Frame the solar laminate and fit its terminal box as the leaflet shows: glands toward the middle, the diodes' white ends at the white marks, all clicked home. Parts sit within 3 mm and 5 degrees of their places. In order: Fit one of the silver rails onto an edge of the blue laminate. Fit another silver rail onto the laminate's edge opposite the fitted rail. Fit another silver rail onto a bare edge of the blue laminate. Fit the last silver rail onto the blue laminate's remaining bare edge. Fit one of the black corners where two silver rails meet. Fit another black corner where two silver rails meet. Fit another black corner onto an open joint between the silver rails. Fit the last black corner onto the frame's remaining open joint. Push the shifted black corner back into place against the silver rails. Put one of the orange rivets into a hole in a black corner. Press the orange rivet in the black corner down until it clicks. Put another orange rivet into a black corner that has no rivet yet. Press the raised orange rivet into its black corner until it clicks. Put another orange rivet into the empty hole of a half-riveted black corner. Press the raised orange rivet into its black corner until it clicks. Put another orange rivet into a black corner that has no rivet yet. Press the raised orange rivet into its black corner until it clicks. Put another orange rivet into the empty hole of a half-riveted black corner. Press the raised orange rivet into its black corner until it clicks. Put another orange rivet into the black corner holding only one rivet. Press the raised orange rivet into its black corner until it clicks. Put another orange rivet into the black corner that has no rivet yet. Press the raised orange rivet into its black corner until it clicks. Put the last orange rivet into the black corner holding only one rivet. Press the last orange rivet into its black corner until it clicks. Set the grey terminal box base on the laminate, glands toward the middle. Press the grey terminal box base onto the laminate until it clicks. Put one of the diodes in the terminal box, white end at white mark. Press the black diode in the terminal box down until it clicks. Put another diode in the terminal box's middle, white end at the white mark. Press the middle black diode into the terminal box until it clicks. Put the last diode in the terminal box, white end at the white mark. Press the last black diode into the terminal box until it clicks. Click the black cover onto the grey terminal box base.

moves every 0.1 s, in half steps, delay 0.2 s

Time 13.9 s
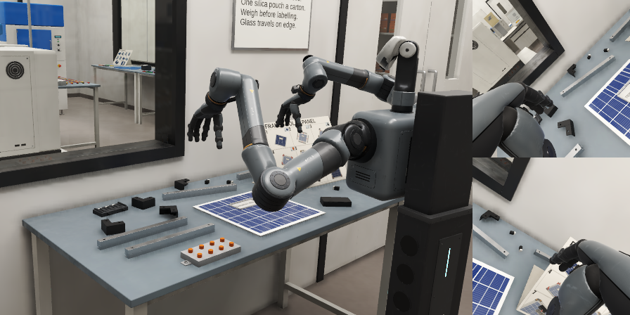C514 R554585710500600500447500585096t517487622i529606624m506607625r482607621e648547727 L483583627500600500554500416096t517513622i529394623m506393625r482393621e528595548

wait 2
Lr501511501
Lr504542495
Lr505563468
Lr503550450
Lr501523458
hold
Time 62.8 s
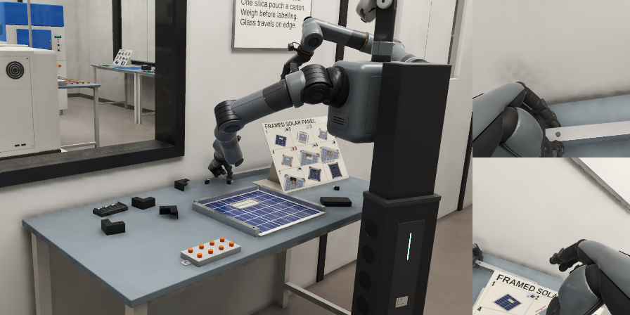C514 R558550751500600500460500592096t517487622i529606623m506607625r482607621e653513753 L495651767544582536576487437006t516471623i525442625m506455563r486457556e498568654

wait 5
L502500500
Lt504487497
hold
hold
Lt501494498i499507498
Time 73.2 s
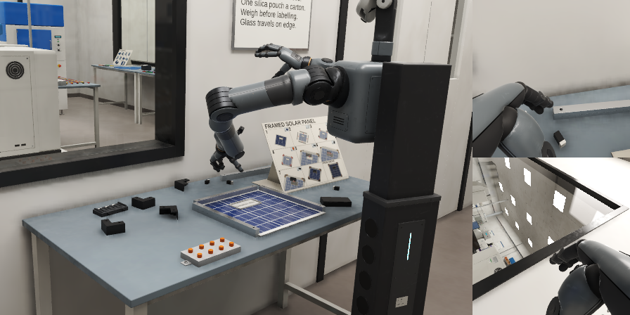C514 R532531731422543545447417487096t517487622i529606623m506607625r482607621e660540756 L499638747545582535575487435096t517513622i529396624m506393625r487460567e492555633

R535510509416522528500e506494501
R537510510423522530500e502494500
R538508514427524531500e502494500
R540510520429530531500e498494500
R544518534432538525500e496492500
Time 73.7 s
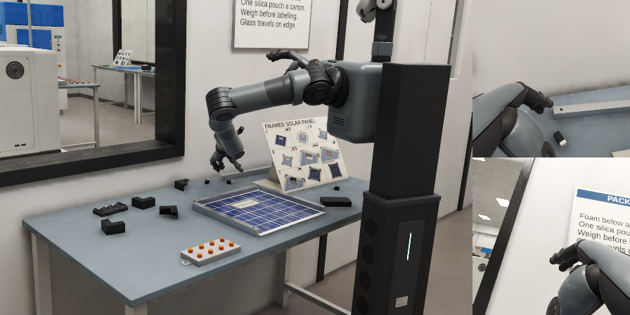C514 R540534732415549521473426562096t517487622i529606623m506607625r482607621e662539756 L498638747545582535575487435096t517513622i529396624m506393625r487460567e492555633

R537526553446544505500e492490501
R522528562470540479500e480490500
R506528560487526455500e474490501
R499526550494512442500e474494499
R500524538496502442500e476494500
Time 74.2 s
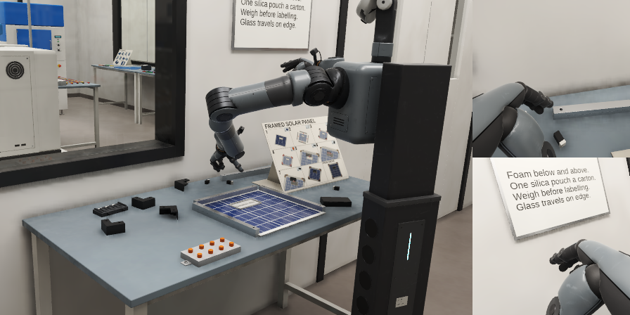C514 R550539743418551526509466594096t517487622i529606623m506607625r482607621e660538757 L499638747545582535575487435096t517513622i529396624m506393625r487460567e492555633

R505520528494496444500e478490500
R508518519493492448500e480492500
R507512513491490453500e484490498
R509512507490488457500e484492498 Le500498502
R508510501488486461500e486494499 Le500502500
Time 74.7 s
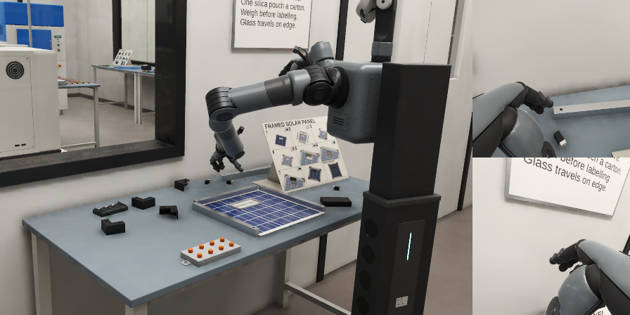C514 R552547753454586524494470595096t517487622i529606623m506607625r482607621e655535756 L498637747545582535575487435096t517513622i529396624m506393625r487460566e492555633

R508506497487484467500e488496499
R510502495487484471500e490496501
R510502495489484475500e492496499
R509502493492486479500e494494501
R507500493492488483500e494496501
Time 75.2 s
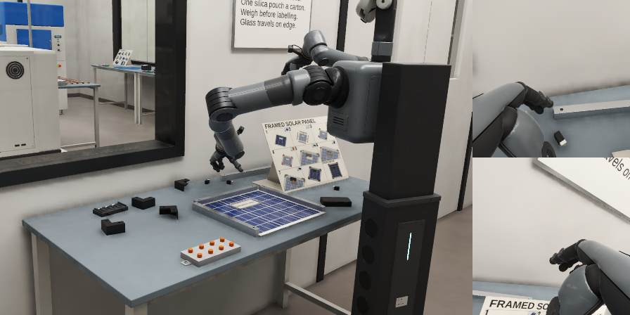C514 R555550753484598509474487596096t517487622i529606623m506607625r482607621e651534756 L498638747545582535575487435096t517513622i529396624m506393625r487460567e492555633

R505500493493490487500e494498499
R504500496493492491500
R504500496495494492500
hold
hold
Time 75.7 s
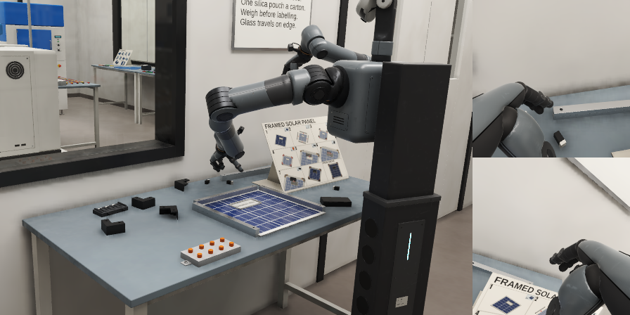C514 R557550751499600501462499592096t517487622i529606623m506607625r482607621e649533755 L498638747545582535575487435096t517513622i529396624m506393625r487460566e492555633

hold
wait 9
Rr501487502
Rr503461495
Rr505440469
Rr503450451
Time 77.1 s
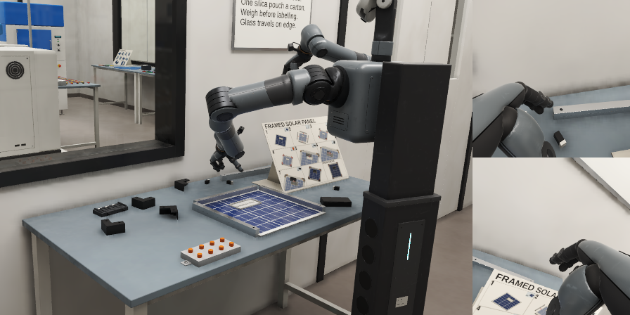C514 R558550751500600500461500592096t517487622i529606623m506607625r483598622e649533755 L498638747545582535575487435096t517513622i529396624m506393625r487460567e492555633

Rr501477455
Rr500495476
hold
Rr500500497
hold
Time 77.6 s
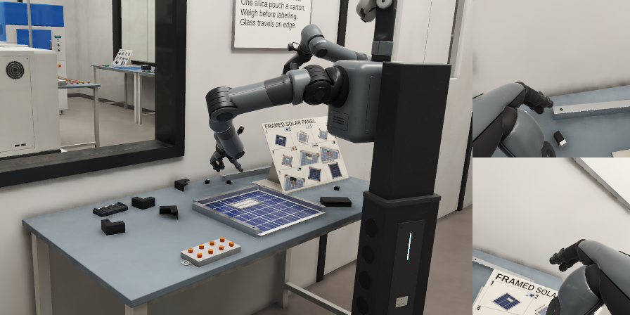C514 R558550751500600500461500592096t517487622i529606623m506607625r487540569e649533755 L498638747545582535575487435096t517513622i529396624m506393625r487460567e492555633

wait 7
B497500501
B488500505
B474500512
B461499520
B450499525
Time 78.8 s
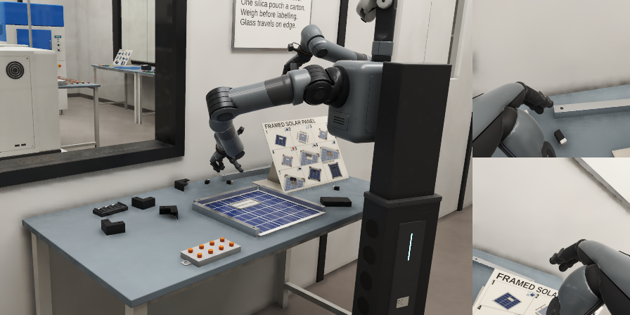C514 R558551750500600500461500592096t517487622i529606623m506607625r487540567e649533754 L499638746545582535575486435096t517513622i529396624m506393625r487460567e493555631

R504492483 L503492488 B442498527
B439498527
R502500502500498500500 B440498527
B445499524
B452499520
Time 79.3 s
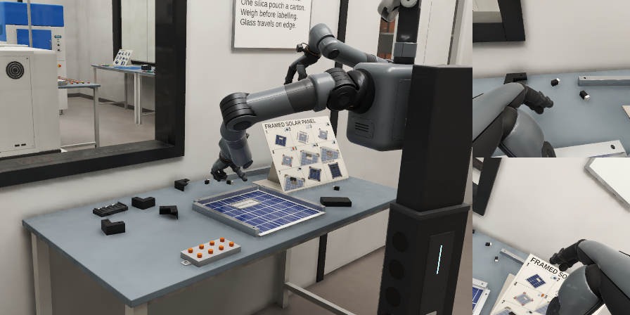C514 R560550717500600500452500588096t517487622i529606623m506607625r487540567e651533731 L502637708541582539581487442096t517513622i529396624m506393625r487460567e506555595

B463499517
B476500511
B490500505
B499500506
B501500517
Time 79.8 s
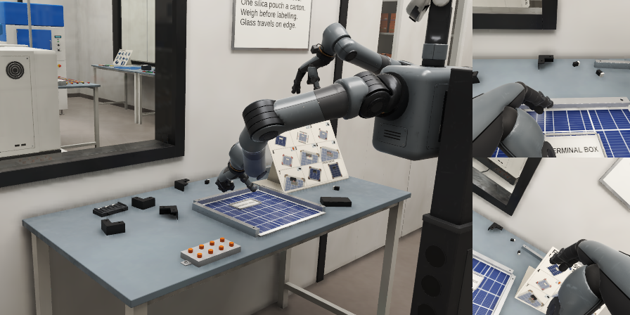C514 R566549691500600501445499584096t517487622i529606623m506607625r487540567e654533713 L508637678538582542585487449096t517513622i529396624m506393625r487460567e520555565

B501500532
B500500546
R499496488 L499496490 B500500557
R497498492 B500500564
L498502498 B501500569
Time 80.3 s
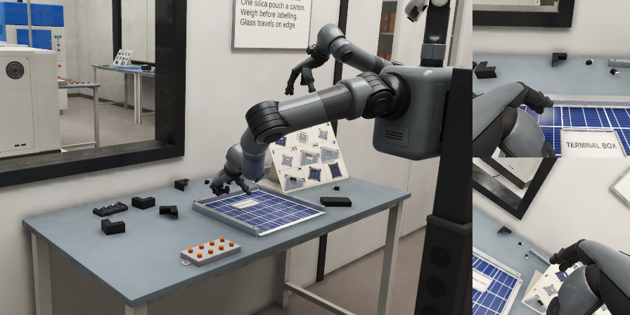C514 R558550687500600500439500579096t517487622i529606623m506607625r487540567e645533713 L501638668535582545588487455096t517513622i529396624m506393625r487460567e523555556

B501500574
B501500577
L502498498 B500500579
B500500577
B500500572
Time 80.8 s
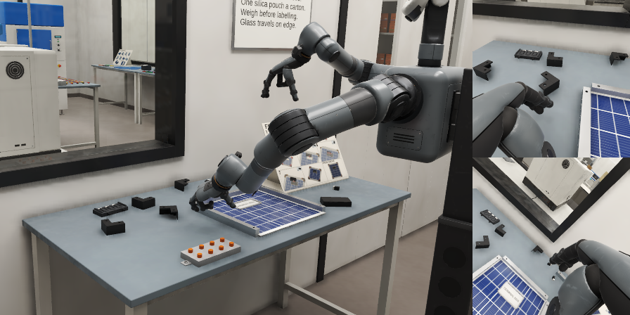C514 R537550660500600500420500561096t517487622i529606623m506607625r487540567e615533708 L487638628522582552597486480096t517513622i529396624m506393625r487460567e537555525

B501500566
B501500557
L500500504 B501500547
B500500536
L500498502 B500500525
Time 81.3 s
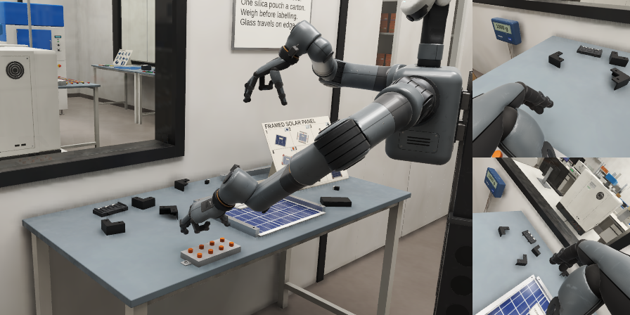C514 R524550629500600500407500538096t517487622i529606623m506607625r487540567e586533696 L484638585508582556599487505096t517513622i529396624m506393625r487460567e559555499

R502500504 L500498504 B500500512
B503500508
R501500506 B510500518
R498500502 B519501537
L496504496 B527501555
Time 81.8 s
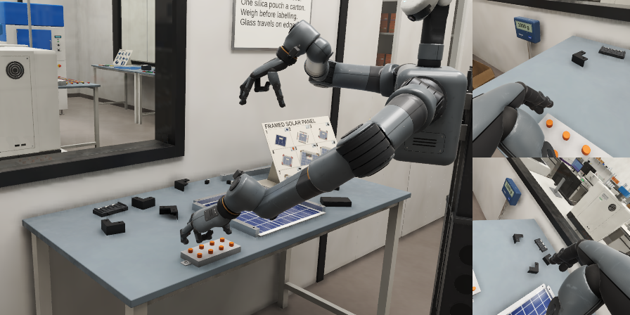C514 R522550619500600501405500530096t517487622i529606623m506607625r487540567e578533691 L486637572503582557598487514096t517513622i529396624m506393625r487460567e567555493

R489504491 B532502565
L497504494 B535502569
B534502568
R504498502 B531502560
B525501550
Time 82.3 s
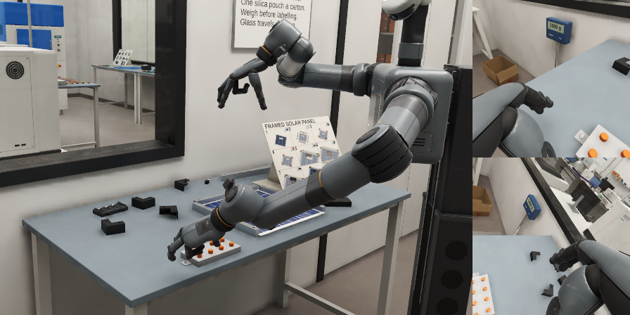C514 R505550597500600500401500511096t517487622i529606623m506607625r487540567e546533679 L479638544492582556594486532096t517513622i529396624m506393625r487460567e574555482

B517501534
L502498502 B509501517
R507498505 L502496504
hold
L503496506
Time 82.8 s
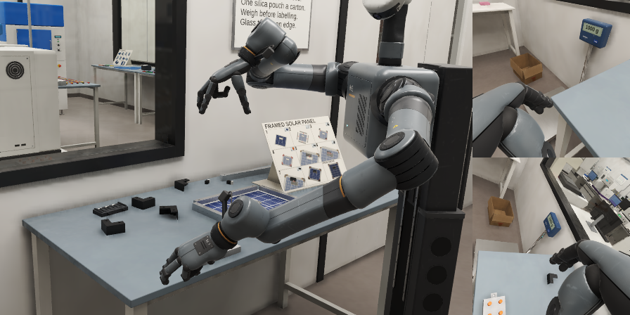C514 R494550577500600501400500495096t517487622i529606623m506607625r487540567e523533664 L478638520483582555587486547096t517513622i529396624m506393625r487460567e583555475

hold
L498502498
R498500498 L498502498
hold
hold
